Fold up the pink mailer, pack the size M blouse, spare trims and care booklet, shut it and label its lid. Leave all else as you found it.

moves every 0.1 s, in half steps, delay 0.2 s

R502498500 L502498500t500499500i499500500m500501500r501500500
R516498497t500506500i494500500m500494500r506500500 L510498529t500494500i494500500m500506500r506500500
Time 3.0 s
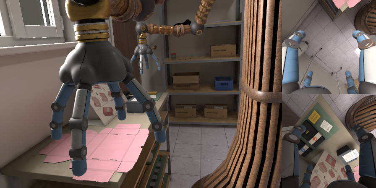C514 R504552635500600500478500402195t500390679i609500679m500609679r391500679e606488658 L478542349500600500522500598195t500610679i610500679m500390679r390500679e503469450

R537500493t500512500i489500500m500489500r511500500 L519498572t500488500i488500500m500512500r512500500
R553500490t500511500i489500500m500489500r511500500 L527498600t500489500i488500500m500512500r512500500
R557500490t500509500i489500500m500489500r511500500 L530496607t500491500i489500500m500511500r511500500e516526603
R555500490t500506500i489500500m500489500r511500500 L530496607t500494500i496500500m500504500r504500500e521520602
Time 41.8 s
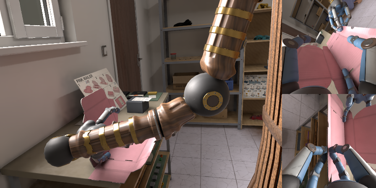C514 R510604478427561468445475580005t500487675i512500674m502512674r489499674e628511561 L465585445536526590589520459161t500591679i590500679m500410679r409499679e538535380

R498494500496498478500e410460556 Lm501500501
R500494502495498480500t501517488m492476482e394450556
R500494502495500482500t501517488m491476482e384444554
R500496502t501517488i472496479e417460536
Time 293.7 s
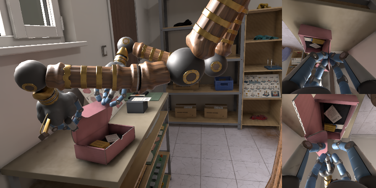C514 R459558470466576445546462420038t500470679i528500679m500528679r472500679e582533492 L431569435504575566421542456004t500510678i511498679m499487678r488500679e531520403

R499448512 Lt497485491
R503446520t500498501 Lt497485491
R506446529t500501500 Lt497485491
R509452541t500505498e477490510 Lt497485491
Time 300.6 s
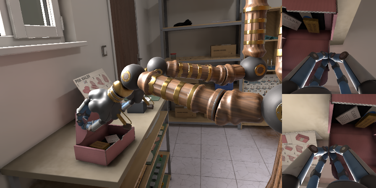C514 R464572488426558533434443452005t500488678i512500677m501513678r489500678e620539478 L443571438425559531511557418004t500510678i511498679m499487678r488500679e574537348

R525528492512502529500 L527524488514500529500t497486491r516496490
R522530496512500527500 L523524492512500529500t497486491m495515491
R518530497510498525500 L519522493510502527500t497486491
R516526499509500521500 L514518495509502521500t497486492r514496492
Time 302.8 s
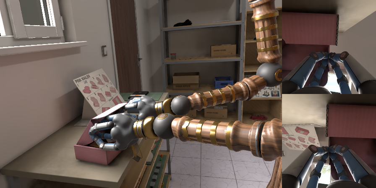C514 R472581484410520539459431440005t500488678i512500678m500513678r489500678e636548475 L451580435410520539485569430004t500510678i511498679m500487678r488500679e589546338

Lt497486491
Lt497486491r514496491
Lt497486491
Rt501510494i488495492r517502489 Lt497486491
Rt501516490i479495486m492476483r525502483 L502500500t499492496i488504493m497509495r508497496
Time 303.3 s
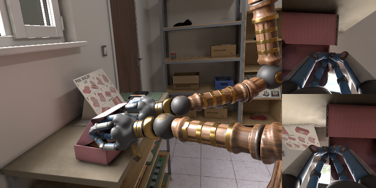C514 R472581484410520539459431440004t500489678i512500677m500512678r489500678e636548476 L451580435410520539485569430004t500511678i512498679m500487678r488500679e589546337

Rt501524483i469495476m492466473r535502472 Lt500499500i499501500m500501500r501500500
Rm492465473r535502472 Lt500501500i501500500m500499500r499500500
Rt501524483r535502472 Lt500501500i501500500m500498500r499500500
Lt500502499i501501499m499498499r498499499
Lt500502499i502501499m499497499r498499499
Lt500509499i509501499m499491500r491499499
Lt500512500i512502499m500487501r488499500
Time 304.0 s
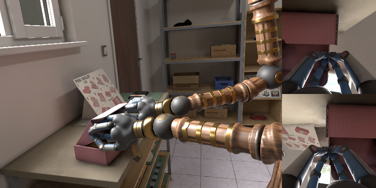C514 R472581484410520539459431440003t500489677i511500677m500512677r490500678e636548476 L451580435410520539485569430010t500514678i514498679m500484678r486500678e589546337

R502502504 Lt500513500i509501500m500487501r491500501
Li504501501m500489501r496500501
L510498499t500501501m500496501
L525500492500500502500t500496499i496501498m500504499r505500498
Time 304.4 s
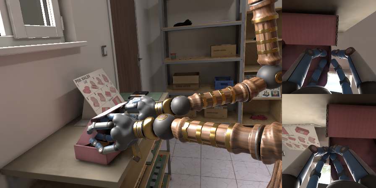C514 R472581484410520539459431440003t500489677i511500677m500512677r490500678e636548476 L451580435410520539484569430036t500527678i524499678m500472678r476500679e589546337

L535500485502500504500t500487495i484500491m500519492r517500491
L538500479502500504500t500480489i472500482m500531483r529500482
L536496475t500481489i474500483m500529483r528500482
L530488468t500490494i485500491m500515491r516500490
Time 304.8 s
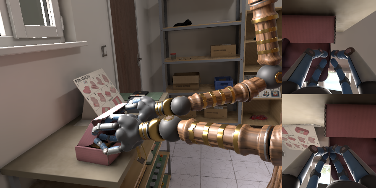C514 R472581484410520539459431440003t500489677i511500677m500512677r490500678e636548476 L457580432410518539483570430010t500515674i511500671m500486672r489500672e594545333

L523480460500500496500t500495497i490500494m499511493r511499493e512480451
R501504508500502500500 L515474457497502490500t500506501i504500501m498499499r496500500e493474431
Rt501523483i470494477m491466473 L515468465495504484500t500520505i523500507m498481505r477500506e476470424
L514464467495504480500t500522506i530500509m498474507r470499508e460464417
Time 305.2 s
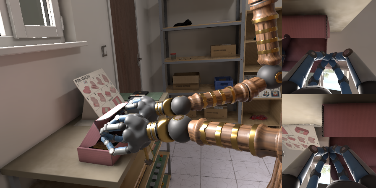C514 R472581484410519539460431440003t500489677i511501677m501512677r490500678e636548476 L463577424411521540485570430007t500514672i509501670m501487672r491500671e596540322

Rt501523483r535503471 L514460467496504478500t500520505e444456412
L512456469494506475500i514500503e432450413
L512452475492506471500t500504501i505499501m501496501r495501501e418446420
Rt501523484i470493478r534503473 L509448483488504467500e406450437
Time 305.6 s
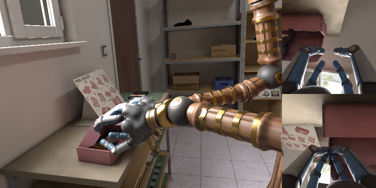C514 R472581484410519539460431440003t500489677i511501677m500512677r490500677e636548476 L465569416417538542495568427056t500538678i537501679m499463679r463499678e584531303

L499450510487504465500e405480485
L491456537484502467500
L488466553484500471500
L486474557486498475500
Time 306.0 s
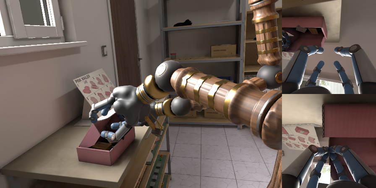C514 R472581484410519539459431440003t500489677i511501677m500512677r490500677e636548476 L466560417431561539508560421057t500539679i538500679m500462679r462500679e563526299

L486478553486498479500
L491484535491500487500
L497492518496500494500
Rt501523484i471492478m490466473r535504472 L500496506498498498500
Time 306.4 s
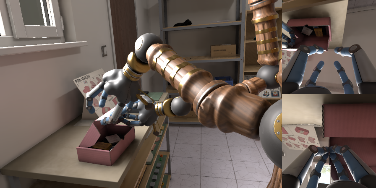C514 R472581484410519539459431440003t500489677i511501677m501512677r490500677e636548476 L463556428442575532517550415057t500539679i538500679m500462679r462500679e550533316

L500496504
L500496506498500500500e501510518
Rt501523483r534504473 L501496508498500498500e502512522
L501496508e501508520
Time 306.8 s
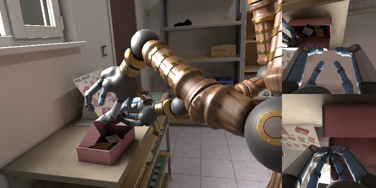C514 R472581484410519539460431440003t500489677i511501677m500512677r490500677e636548476 L462555428443576531518549415057t500539679i538500679m500462679r462500679e549534320

L499496508498500498500e499508518
L499496508e499508520
L499496508498500498500e499508520
L500496506e499508520
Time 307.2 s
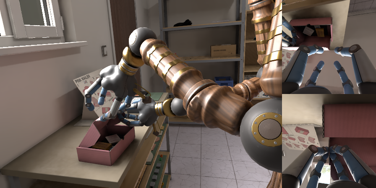C514 R472581484410519539460431440003t500489677i511501677m500512677r490500677e636548476 L462555430445577531519547414057t500539679i538500679m500462679r462500679e549536324

L502496506498498498500e501508520
L502496506e501508520
L499496508498500498500e501508520
L499496508e504512526
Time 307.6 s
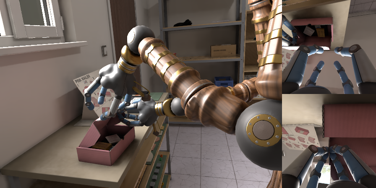C514 R472581484410519539460431440003t500489677i511501677m500512677r490500677e636548476 L462554431446579529521546414057t500539679i538500679m500462679r462500679e549538328

L499494508e508514531
L499496508498500500500e510514533
Rt501523484i471491479m489466473 L500496506498500498500e511512535
L502498506498500498500e512512533
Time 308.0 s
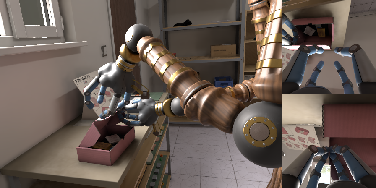C514 R472581484410519539460431440003t500489677i511501677m500512677r490500677e636548476 L461553433447580529521545413057t500539679i538500679m500462679r462500679e551541334

L504498506498500498500e512512533
L504500504498498498500e529520548
L504504502498498498500e558530580
L506506504e576534608
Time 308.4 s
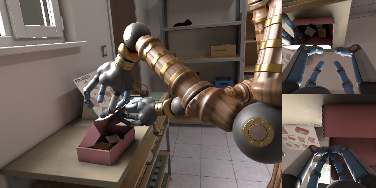C514 R472581484410519539460431440003t500489677i511500677m500512677r490500677e636548476 L461553433448581527522543413057t500539679i538500679m500462679r462500679e555544342

L504502506496500500500e577528622
L502498506496498500500e569516631
L499494508498498498500e560504639
L495488510498500498500e550492644
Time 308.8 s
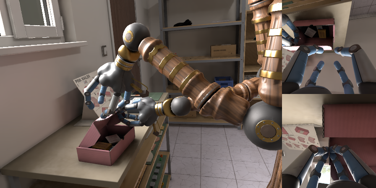C514 R472581484410519539460431440003t500489677i511500677m500512677r490500677e636548476 L462554435450582527522542412057t500539679i538500679m500462679r462500679e571550366

L499490518494500494500e535480647
L494490526493498491500e511468645
L490488531491498489500e492462630
L490486533491498487500
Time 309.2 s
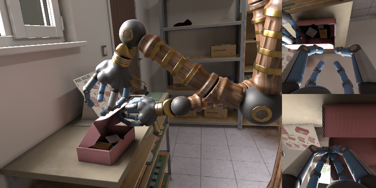C514 R472581484410519539460431440003t500489677i511500677m500512677r490500677e636548476 L460552438454585525524539411057t500539679i538500679m500462679r462500679e579546397

Rt501523483i472490479r535505472 L490488533491498487500
L489500541489498481500
L488512551486498477500
L490524549486500477500e464446584
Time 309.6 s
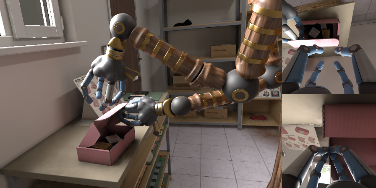C514 R472581484410519539460431440003t500489677i511500677m500512677r490500677e636548476 L458551446464592518529529409057t500539679i538500679m500462679r462500679e573537418

L495532538490500477500e471454564
L500532522491500481500e473470538
Rt501519487i476495484m493470478r528503479 L501526508493500485500
Rt500507496i491496495m496488493r512502493 L504516502497500492500
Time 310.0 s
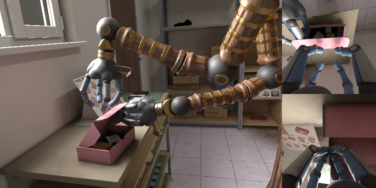C514 R472581484410519539460431440003t500489677i511500677m501512677r490500677e637548476 L457558454481598509533515407057t500539679i538500679m500462679r462500679e566528432

Rt500499500i501500500m500501500r499500500
Rt500499500r499500500 L502498498500500500500
Rt500498500i501500500m499501500r499500500 L502498498
Rt500498499i502499499m499501499r498500499
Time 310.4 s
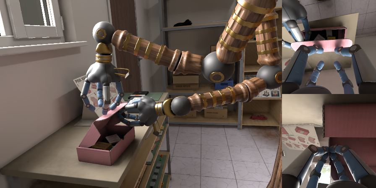C514 R472581484410519539460431440007t500487678i513501678m501514678r488500678e637548476 L457560455484599507533512406057t500539679i538500679m500462679r462500679e565527433

Rt500495499i505499499m499504499r494500499
Rt500490500i511499500m499509500r489500500
Rt500489501i509499502m499511501
Rt500493501m499511501
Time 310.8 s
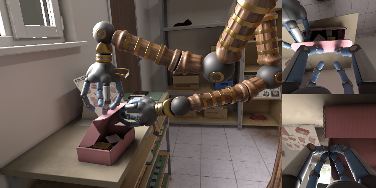C514 R472581485410520539459431440016t500482677i518500677m501518677r483500677e636548476 L457560455484599507533512406057t500538679i538500679m500462679r462500679e565527433

Rt500499501m498509501r498500501
hold
Rm498505502
hold
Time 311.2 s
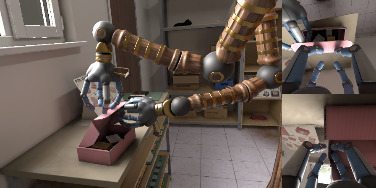C514 R472581485410519539459431440030t500476678i524500679m500526678r476500679e637548476 L457560455484599507533512406056t500538678i537500678m500462679r462500679e565527433

Li502501501
R502496496m498502501
R515496493500500502500m498501501 Lt500502501
R527496488m498500501
R533496484502502502500 Li502500501
R535498485502502504500m499499501
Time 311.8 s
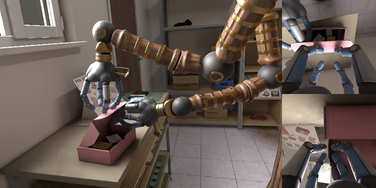C514 R475581484410518539460431440031t500476679i524500679m500527679r477500679e639548475 L457560455485599507533512406056t500538678i538500679m500462679r462500679e564526433

R535496491m500498500 Lt500502501
R536494499500500502500m501497499 Li500499500
R540490507 L504504496
R541490513t500497500i503500500m501501499r497500500 L508510495500500498500i499500500
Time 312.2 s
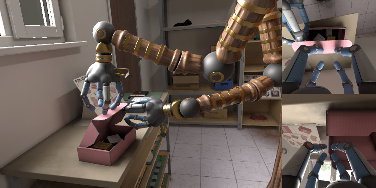C514 R482580482410516540461430440030t500476679i524500679m499525680r477500679e646546475 L457560455485599507533512406057t500539679i539500679m500462679r462500679e565527433

R523486538496500496500t500492500i508500500m501507499r491500500 L510512495
R503484564493500489500t500487500i514500500m501513500r486500500 L508512495500500498500
R493482574493500487500t500484500i517500500m500517500r483500500 L506510494t500501500
R487484569493500487500t500482500i519500500m500519500r481500500e488504521
